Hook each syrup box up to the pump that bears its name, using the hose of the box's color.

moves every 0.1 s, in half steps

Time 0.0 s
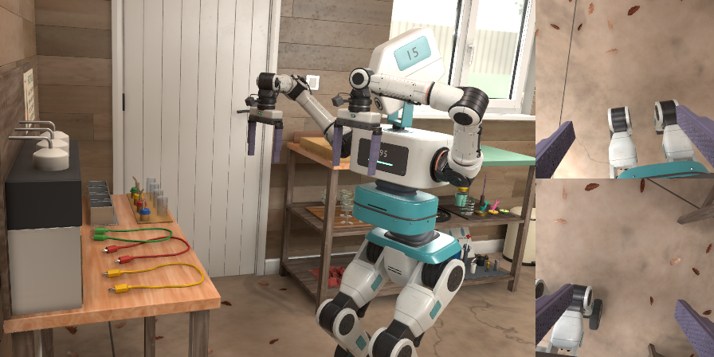C514 R502595699500600500436500577128e529535768 L570585626500600500436500577128e635531591

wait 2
R499498502
R498496506497502500500
R498494509494506501500
R496492512494508501500
R495488514494508501500e511504518
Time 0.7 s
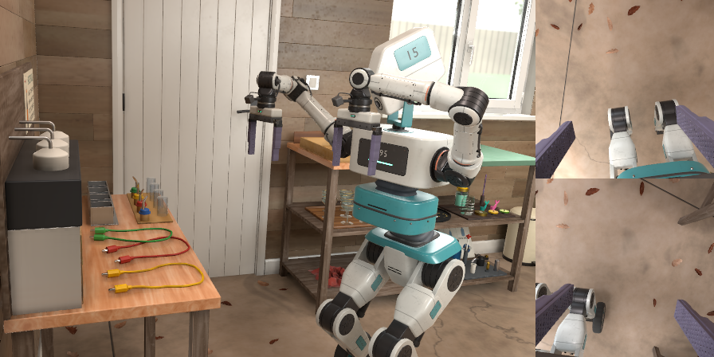C514 R502594701499600497439502579128e530537772 L570585626500600500436500577128e635531591

R495486516493510500500e513504522
R496486519490510500500e513510530
R496486522490512500500e512516534
R498486523488512499500e513520535
R498486523486514499500e514524538
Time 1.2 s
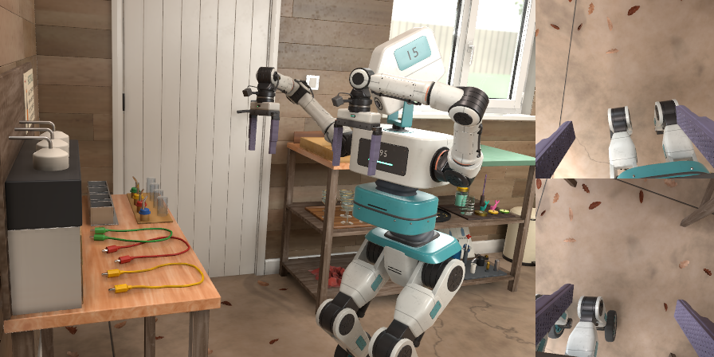C514 R500590705499599489447509584128e534540780 L570585626500600500436500577128e635531591

R499486522484514498500e513530540
R500486520484512498500e511534536
R501488518482512497500e511538536
R504488515481512496500e509542534
R506490512479510494500e504548531
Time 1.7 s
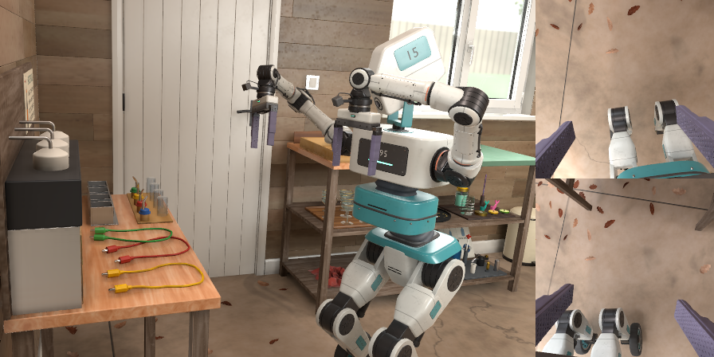C514 R501586711499595470459527587128e537551791 L570585626500600500436500577128e635531591

R508492506480508493500e503552530
R510490500479508492500e497552520
R512490494479504492500e492554514
R514490488478502493500e488556509
R516490482478500493500e485558504
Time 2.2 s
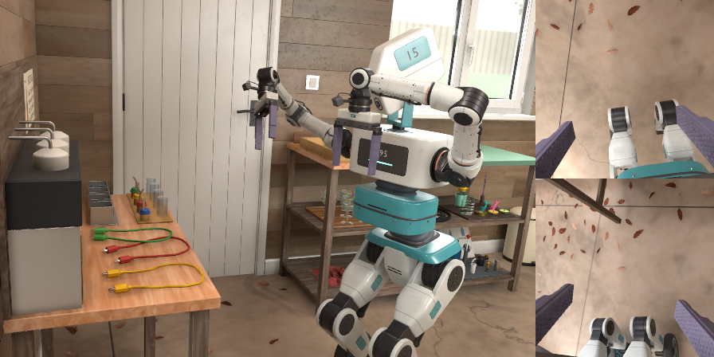C514 R503584711503587450466548581128e535567796 L570585626500600500436500577128e635531591

R518488476479496492500e478558496
R520488470482492491500e472550487
R522490464485492494500e468546479
R524494458486490495500e466544472
R523496452489488494500e462534464 Le500498497
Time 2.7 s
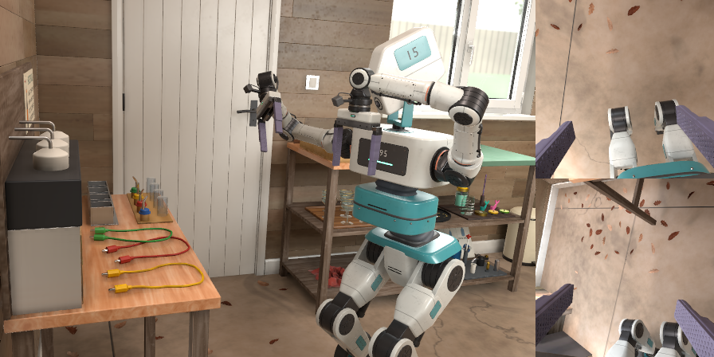C514 R509581702512576437465563569128e527581792 L570585626500600500436500577128e635530591

R521498446494488495500e460524457 Le500502497
R524502438495486496500e456518452
R525506436498486499500e459508449
R525508436504488501500e463494449 Le500500500
R529508439508488503500e466482449 Le500502500
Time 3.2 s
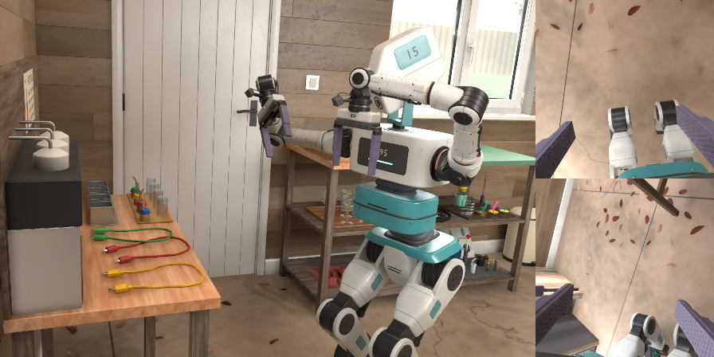C514 R515582687522574437459566563128e516584778 L570585626500600500436500577128e635530590

R530510440508488506500e470478447 Le500504500
R531510443510488510500e474470448
R530508447510488513500e479462452
R529508455512490514500e483458452
R525510461512494517500e490452457
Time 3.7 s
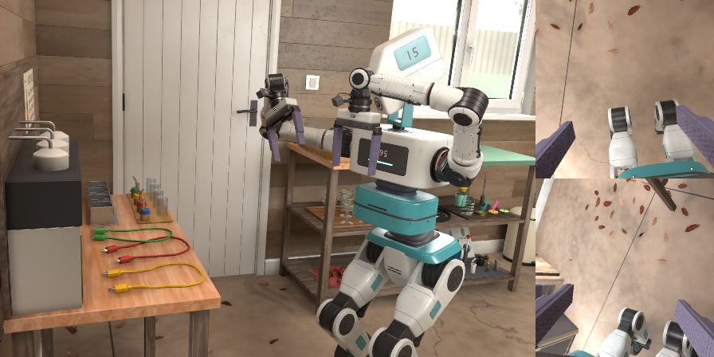C514 R524584671522582448447555564128e509575763 L570586626500600500436500577128e635531590

R521512466514496518500e496444459
R517512470514496518500e499446464
R511510476513498520500e504446468
R506508482513500520500e507448470
R504508485512500521500e512446474
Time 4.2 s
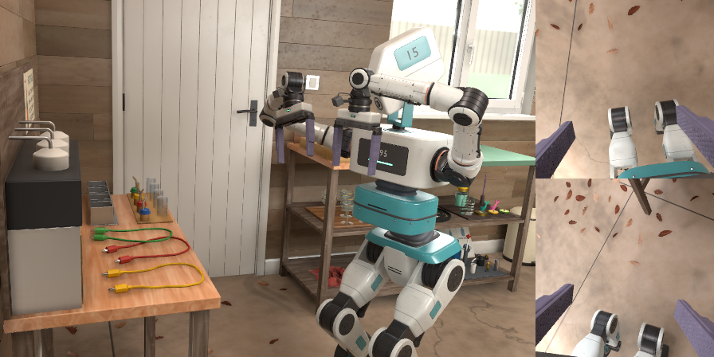C514 R528587662505592462436533569128e509560753 L570586626500600500436500577128e635531590

R498508489512502521500e516448479
R493506492510504520500e517452480
R491504496511504518500e518454483
R488502499510504517500e520456487
R487500500508504516500e519464492
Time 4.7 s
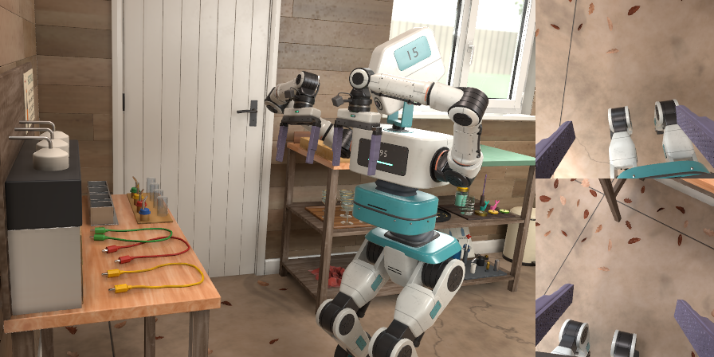C514 R527589660487595472434512574128e514546748 L570585626500600500436500577128e635531590

R489500502506504515500e516470492
R489500502506504512500e514474495
R490498503503504510500e512480497
R490498503502504507500e511484498
R493500502504502505500e508488496
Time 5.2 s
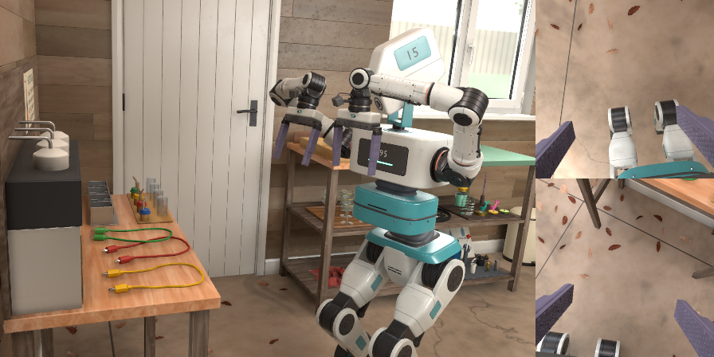C514 R524589661475594477436502577128e518539747 L570586626500600500436500577128e635531590

Re504492498
hold
R500498500499500502500
hold
hold
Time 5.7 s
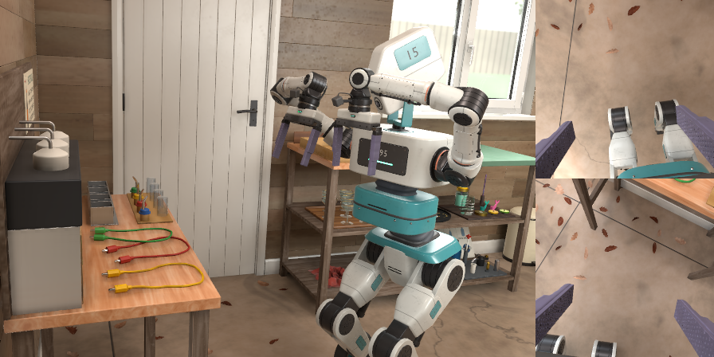C514 R523589661474594478436500577128e518538746 L570585626500600500436500577128e635531590

hold
B503500499
B510500497
R498502499 B518500495
B526500493
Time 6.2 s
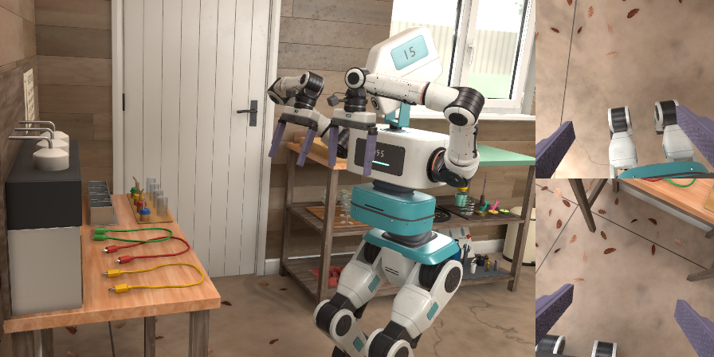C514 R519589659473594478437500577128e516538745 L565585623500600500437500578128e631531588

B534500491
B541500489
B548499488
B553499486
B558499485
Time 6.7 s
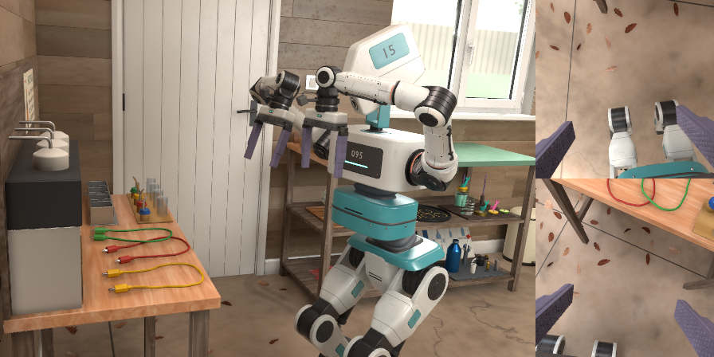C514 R497589648472594479440500580128e499538735 L541585610500600500441500580128e607531573

B562499484
B565499483
B567499482
B568499481
B568499481
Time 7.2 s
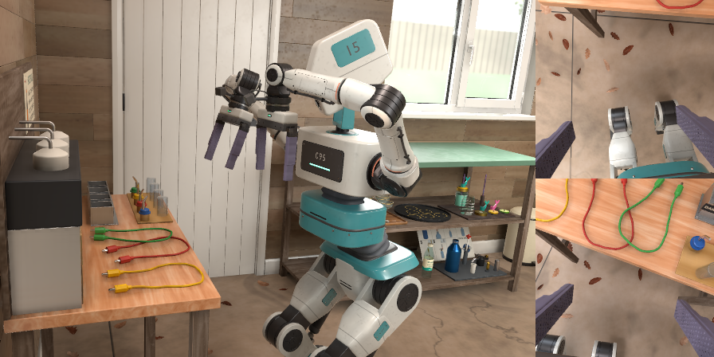C514 R468589636471594481446500584128e473538721 L510585595500600500446500584128e570531552

B568499482
B567499482
B564499483
B560499484
B556499485
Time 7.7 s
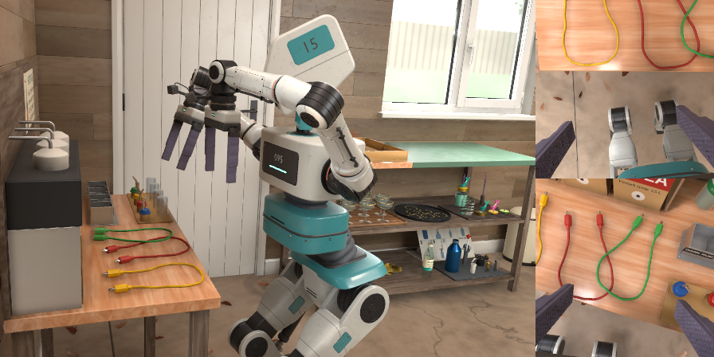C514 R432589623470594483452500588128e446538709 L471586580500600500452500588128e531531534

B551499486
B545499488
B539500490
B532500492
B524500493
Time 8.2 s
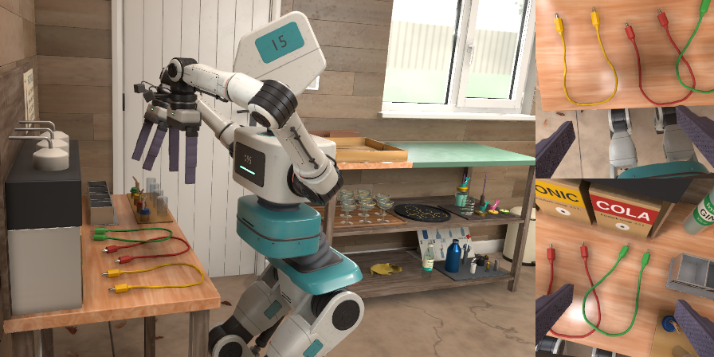C514 R412589618469594485456500590128e428538702 L449586573500600500456500590128e505531524

B515500495
B507500498
hold
hold
hold
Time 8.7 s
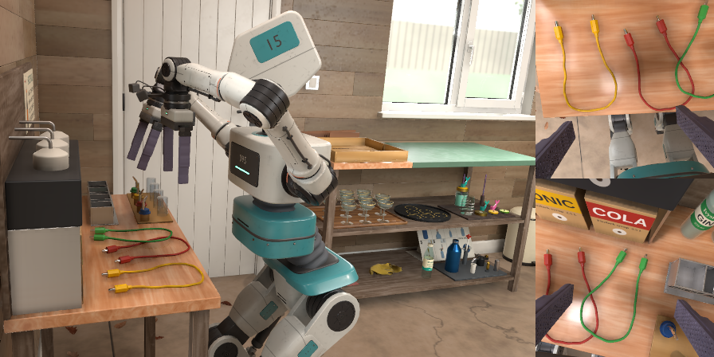C514 R409589617469594485456500590128e425538701 L446585572500600500456500590128e501531522

hold
R500502497500500500494 L500500497500500500495
R502510484499500502500 L499504484498500503500
R504520465498500503482 L499510469497502508483
R507532440499500504500 L498514446496502512500
R509542422498500506471 L495518426494502515487
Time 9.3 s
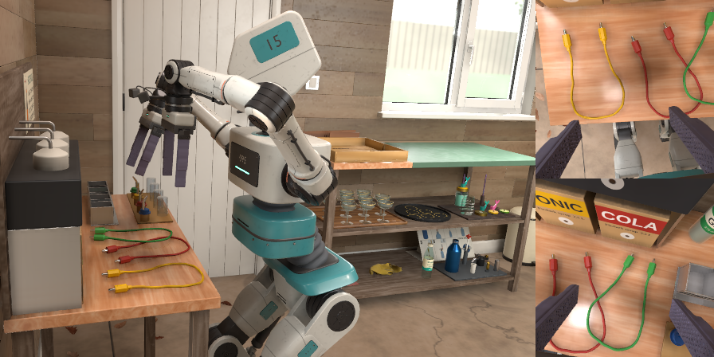C514 R410593610467593484456500590110e423537695 L446587565495600498457500590111e505533517

R510546414497500508500e492488421 L494522418491504518500e551522453
R510546414494500508488e497490418 L494522415490504520487e558526453
R511546413494502508500 L494520415492502521500e558532453
R509548412496500509487 L495522414493502520487e558536456
R509548412496500509500 L495522414491504518500
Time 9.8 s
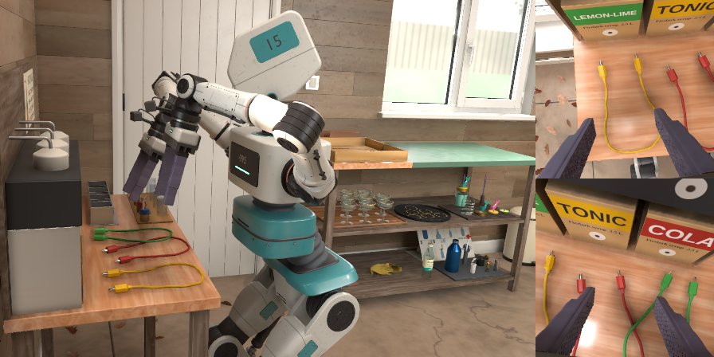C514 R412605588461590482457500590075e422536670 L444593544478597491459499591075e520541504

R511546413494500508488 L496520416491504518487
R510546414495500506500 L496520416491502518500
R508546413495500506487 L495520414490502520487
R508546413494500508500 L494518415490502520500
R510546414496500509490 L496518419491502518491
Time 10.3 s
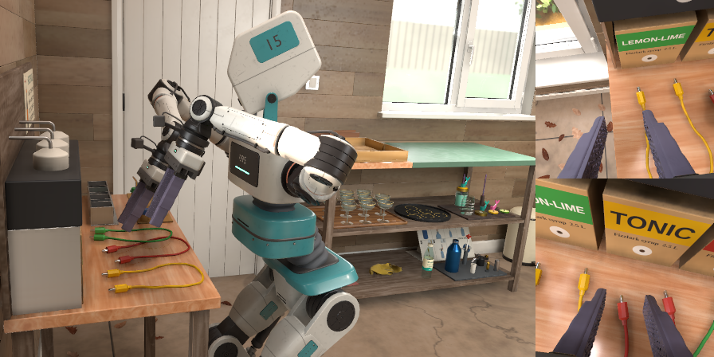C514 R415619561454586479458500591048e425542645 L442599518458589484463499593046e536555495

R508542420496500509500 L497516428492502517500e554542488
R507536430495500506497 L497514438494502515497
R505526451496500505500 L498510456494502511500
R501516468 L498508473496502505500
R501508486 L500502487
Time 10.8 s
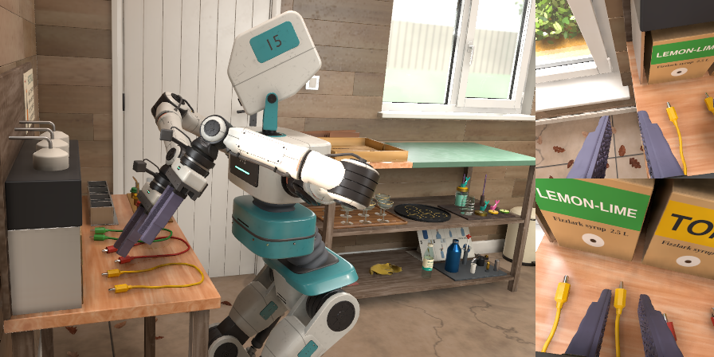C514 R417628545449583477458499591035e431550629 L442603503448583481465500594034e546564493

hold
hold
hold
R497514498499498502500
R492530497
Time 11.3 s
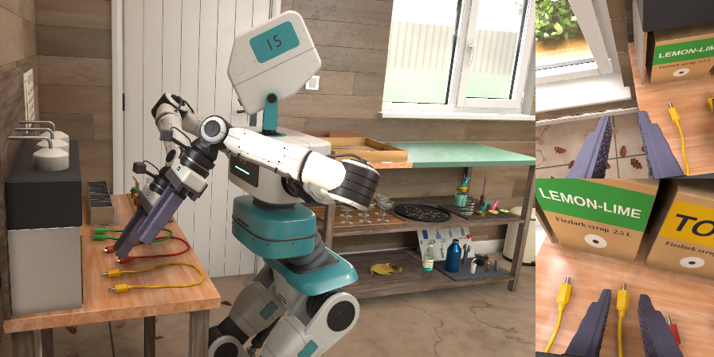C514 R417630544449582476457500590035e431550629 L442602502448583480465500594034e547565493

R491542496498496499500
R488546496498494499500
R490540497
R492526497500498500500e502510491
R497516498
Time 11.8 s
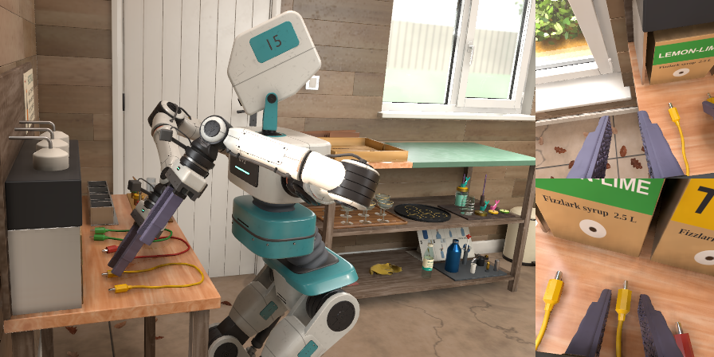C514 R414640543450583474454500589035e429555627 L442602502448583480465500594034e547565493

R500508500
hold
R500500500
R500500500500500500466
R500500500
hold
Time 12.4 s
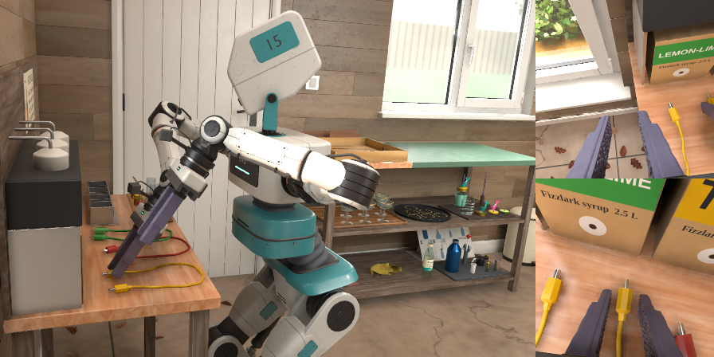C514 R414641543450582474454500589035e429556627 L442603502448583480465500594034e547565493

hold
hold
hold
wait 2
R498488506 L492514511499496502500
R496474515 L484528525499490502500
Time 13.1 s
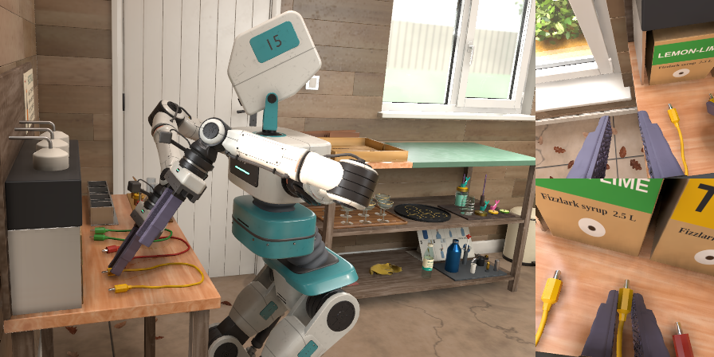C514 R414639544450582474454500589017e429555628 L441605504448583479463500593034e546564493

R493462530497502498500 L473544539500486500500
R488458546491506496500 L467558550500482500500
R481468558486508495500 L462564557500480500500e421472508
R481480566483510492500 L462564557502480501500e411472515
R483488562486510492500 L466558552502480501500
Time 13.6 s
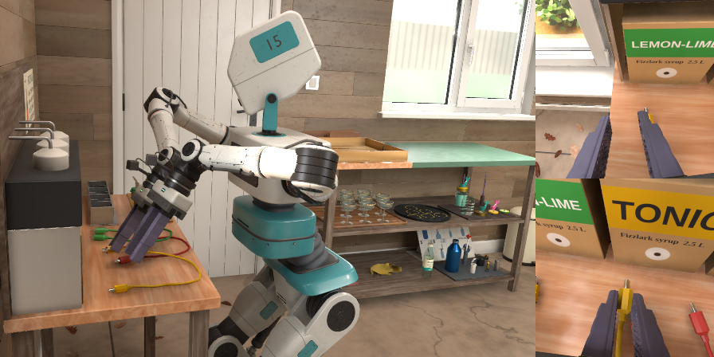C514 R410631558452581467460513591017e422547644 L431621518452583470447500585034e527558495

R487492550488510493500 L472552547500482500500
R491494536491508496500 L480538533500488500500
R493496522495504496500 L487524520502492501500
R497498510 L494510508
hold
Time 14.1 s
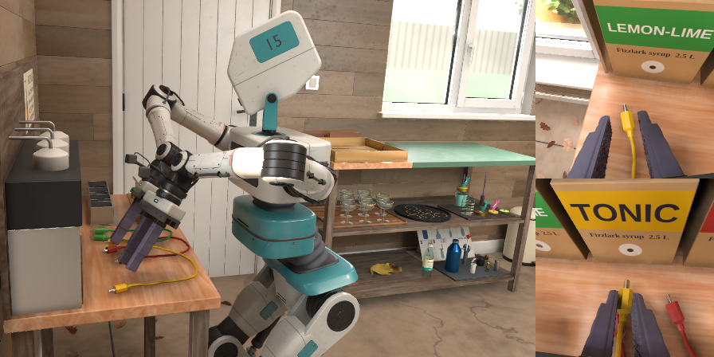C514 R408630566453581465465520592017e418546655 L427628525455583466439500579034e512557498

L500500500
hold
L500502500
L497514498500498500500
L492530497500496500500
L489544494500494500500
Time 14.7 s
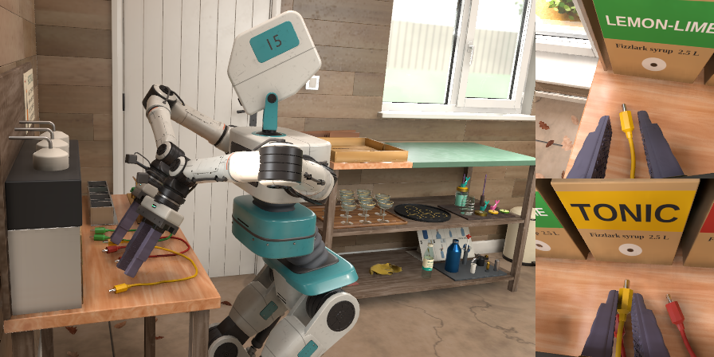C514 R408630566453581465465520592017e418546655 L426633524456583465438500578034e510558499

L489548492500492500500
L490540493500494500500
L492528497500496500500
L497516498
L500508500
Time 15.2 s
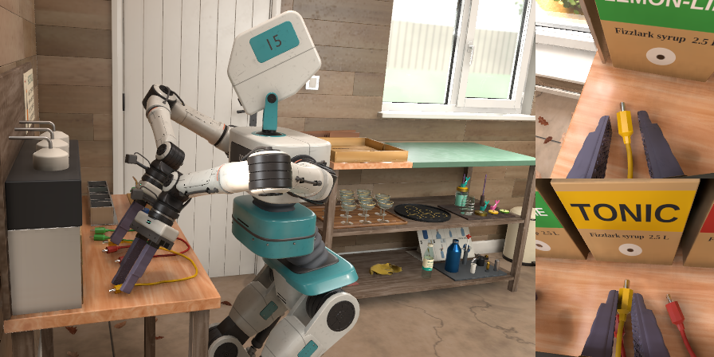C514 R408630566453581465465520592017e418546655 L424641523458583463434500575034e505563499

hold
hold
L500500500500500500466
hold
hold
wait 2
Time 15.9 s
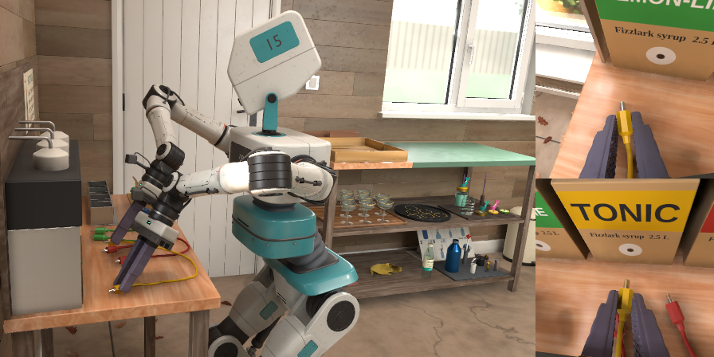C514 R408630566453581465465520592017e418546655 L424642523457583463434500576018e505563499

hold
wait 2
L503482502
L505460504
L500434510500506500500e518466503
L495416516500512500500e520460507
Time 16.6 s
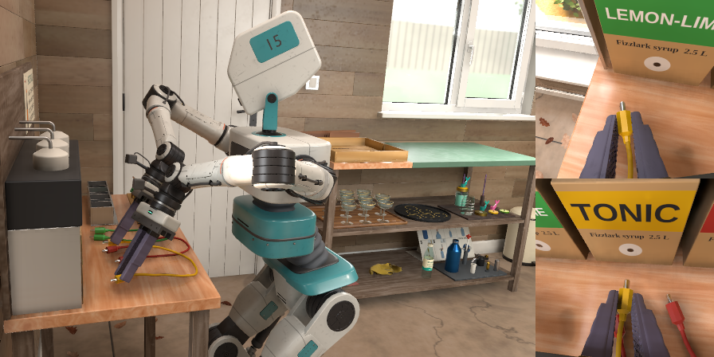C514 R408630566453581465465520592017e418545655 L424633524456582464436500577017e508559499

R498502499503500502500 L490408523500516500500e520462507
R497502498509500504500 L485406524500520500500e516466509
R494502495515500506500 L481406526500522500500e516466509
R489504492521500508500 L481408528500522500500
R477508488520500507500 L481408528500522500500
